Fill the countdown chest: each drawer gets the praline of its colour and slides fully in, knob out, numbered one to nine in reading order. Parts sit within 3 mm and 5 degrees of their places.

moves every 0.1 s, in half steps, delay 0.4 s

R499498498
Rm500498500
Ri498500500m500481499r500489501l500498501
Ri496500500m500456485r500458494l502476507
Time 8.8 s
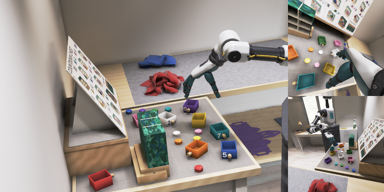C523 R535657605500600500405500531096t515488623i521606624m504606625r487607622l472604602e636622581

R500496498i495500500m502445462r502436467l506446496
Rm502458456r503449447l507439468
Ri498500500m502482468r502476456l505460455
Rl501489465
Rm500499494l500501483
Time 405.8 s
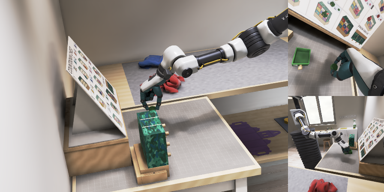C523 R486671616500600500402500517013t515527625i515566626m507543569r490541561l479540555e591622628

R499494448500504500500
R500494475
hold
hold
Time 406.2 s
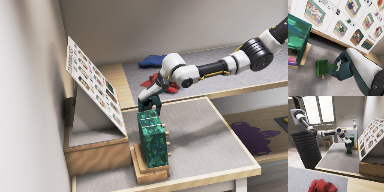C523 R485671595500600500403500523013t515527625i515566626m507543569r490541561l479540555e588625609

hold
R504496499
hold
hold
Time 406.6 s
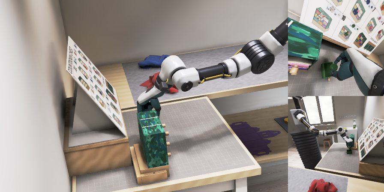C523 R484671592500600500403500524013t515527625i515566626m507543569r490541561l479540555e587625606

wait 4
R501498502
hold
hold
hold
R504508501
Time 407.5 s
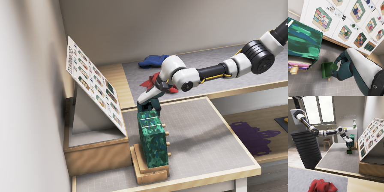C523 R484671592500600500403500524013t515527625i515566626m507543569r490541561l479540555e587625606

R503522503
R504536501
R504538501
R504534501t502505499
R504522501
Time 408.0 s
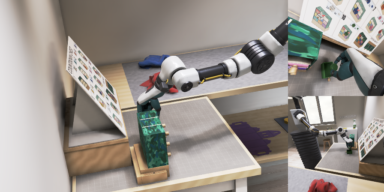C523 R484674593500600500403500524013t515527625i515566626m507543569r490541561l479540555e588626605

R502512500
R502506499502500500500t500504499i500497499
Rt499501500i500499500
R504498499t499499500i500501500
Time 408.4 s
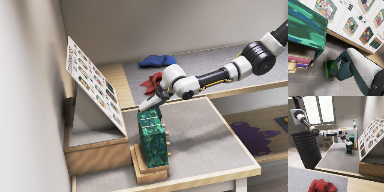C523 R484681593500600500403500524013t516527625i515566626m507543569r490541561l479540555e588626603

Rt500496500i500503500
Rt500496500i500504500
Ri500503500
Rt499500500m500500502r500500502l500500502
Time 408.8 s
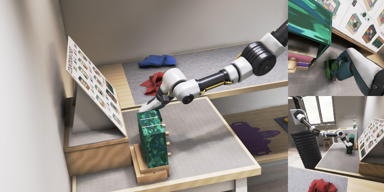C523 R484683593500600501403500524014t516526625i515566626m507543569r490541561l479540555e588626602

hold
Ri500501500
Ri500501500
hold
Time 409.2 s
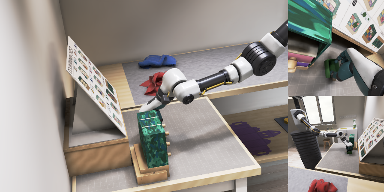C523 R484683593500600501403500524018t516523625i515569626m507543569r490541561l479540555e588626602

Rt501500500
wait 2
Rt500504499i500496499m500500504r500499503l501499502
Rt500505499i501494499m500500501r500500501l501499501
Rm500500499r500500499l500500499
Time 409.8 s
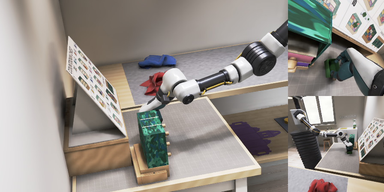C523 R484683593500600501403500524018t515524625i515570626m507543570r490541563l478540557e588626602

Rl500500498
Rt499500500i499500500m500500503r500500502l500500502
Rt499498501i499502501m500500502r500500502l500500502
Rm500500502l500500502
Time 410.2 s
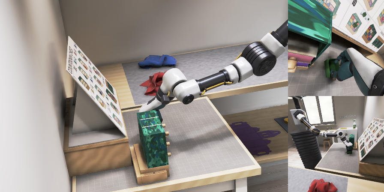C523 R484683593500600501403500524012t516528624i516566625m507543572r490540564l479539558e588626602

R504494501m500501501r500500501l500500501
R504486501
R504478501498502501500
R504470499496508501500
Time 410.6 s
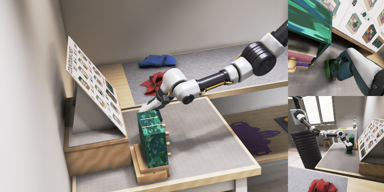C523 R484683593500600501403500524013t515527624i515567626m507543573r490540565l478539559e588626602

R506470501494514500500
R508474502491524502500
R510484502491530504500t500498500i500502500
R512488503488534505500
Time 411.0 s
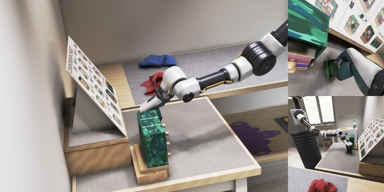C523 R485680593500600499403500526014t515526625i515567626m507544574r490540566l478539560e588626604

R511490505488534505500t500495500i500505500
R513490505490534508500
R512490503490536508500t501495500i500505500
R514492503490536508500
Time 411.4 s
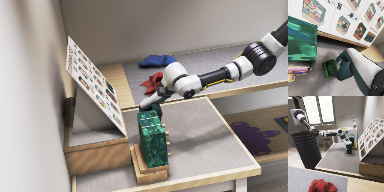C523 R486676593496600492412500547016t515525625i515569626m507544574r490540566l478539560e589627605

R512490503490534508500t500496500i500504500
R512492503492534508500
R512490503491534510500t500495500i500505500
R512492501493534511500
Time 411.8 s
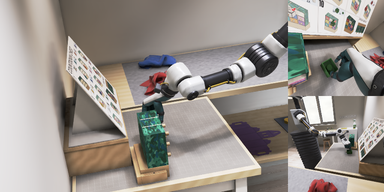C523 R488675594487598486426500568024t515520625i515574626m507544574r490540566l478539560e591629605

R514492501493534511500t500495500i500505500
R512492501493534511500
R510492502496530509500t500495500i500504500
R508494502496522507500
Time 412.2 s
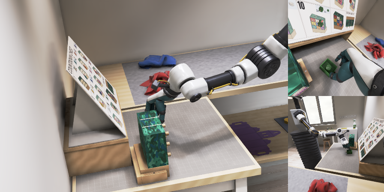C523 R489674595478596485442500582031t515516625i515578626m507544574r490540566l478539560e592630604

R506494500499512504500
R504494499500506502500
hold
R504496501
